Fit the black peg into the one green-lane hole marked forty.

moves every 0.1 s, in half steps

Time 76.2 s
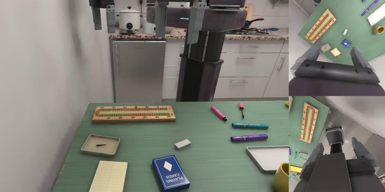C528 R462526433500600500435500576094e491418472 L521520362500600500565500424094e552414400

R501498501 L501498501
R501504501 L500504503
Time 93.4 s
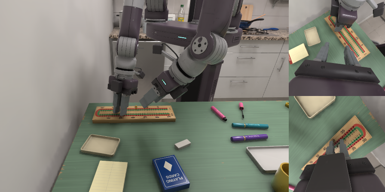C528 R481590380487597478414500552022e499479433 L506568365446578531564514576050e552461376

hold
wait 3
R500496503
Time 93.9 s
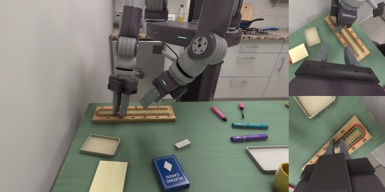C528 R481589380487597478414500552022e499479433 L506568365446578531564514576050e552461376

R502486504
R502472507
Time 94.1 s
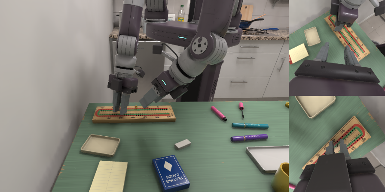C528 R481588380487597478414500552022e499477434 L506568365446578531564514576050e552461376

R503452508
R505438510
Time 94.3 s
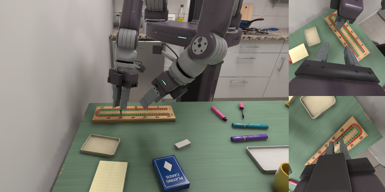C528 R481582380487597478414500552022e500473435 L506568365446578531564514576050e552461376

R505440510
R503450508
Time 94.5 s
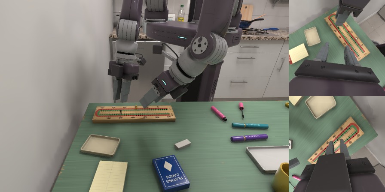C528 R482575381487597478414500551022e500467437 L506568365446578531564514576050e552461376

R503464505
R502478504
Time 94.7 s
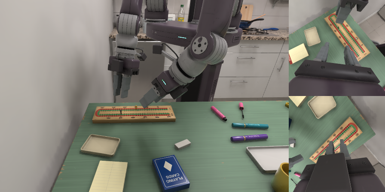C528 R482572382487597478414500552022e501464438 L506568365446578531564514576050e552461376

R502490504
R500494503
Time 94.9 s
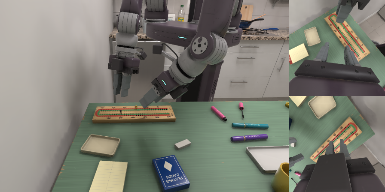C528 R482572382487597478414500552022e501463438 L506568365446578531564514576050e552461376

hold
hold
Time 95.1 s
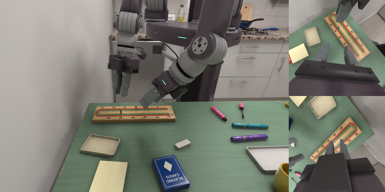C528 R482571382487597478414500552022e501463438 L506568365446578531564514576050e552461376

hold
hold
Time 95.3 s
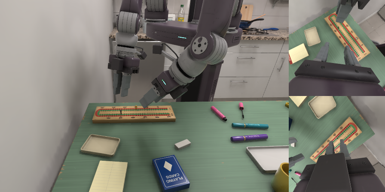C528 R482571382487597478414500552022e501463438 L506568365446578531564514576050e552461376

hold
hold
